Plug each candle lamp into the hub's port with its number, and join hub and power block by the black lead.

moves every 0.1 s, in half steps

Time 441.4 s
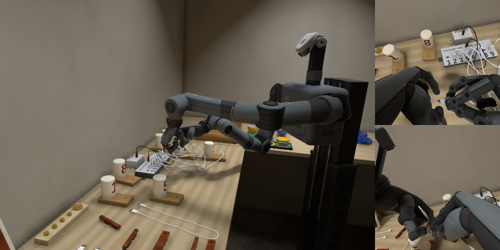C515 R499605547468550419407500537000t513540624i523544622m506557627r486543556e606626616 L495607539552580530584446500012t517475608i526436609m506457574r487460566e576557490

L491488488
hold
hold
hold
B500500508
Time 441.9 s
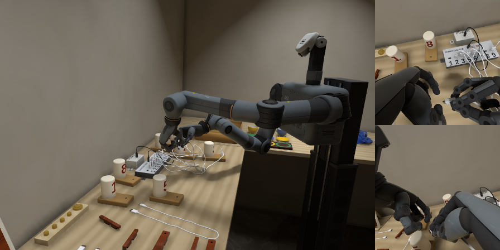C515 R499605547468550419407500536000t513540624i523544622m506557627r486543556e606626616 L494606537552580530584446500009t517472607i526436609m506456575r487460566e575557491

B500500522
R502500498 L500498498 B500500535
L501498494 B500500534
B500500520
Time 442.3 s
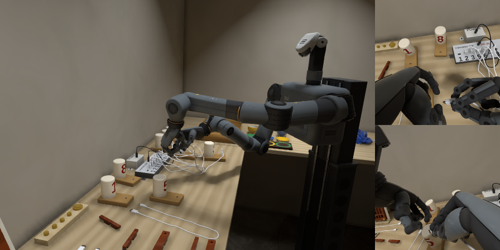C515 R502606535475550417404500529000t513540624i523544622m506557627r486543556e602626612 L497606524549580534584446507009t517472607i526436609m506456575r487460566e582556485

R500500502 L501500504
R498500509
hold
L500500500
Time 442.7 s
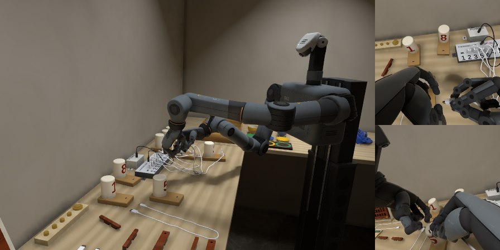C515 R502606534476549417404500528000t513540624i523544622m506557627r486543556e602626611 L497606524549580535584446508009t517472607i526436609m506456575r487460566e583557484

hold
hold
hold
hold
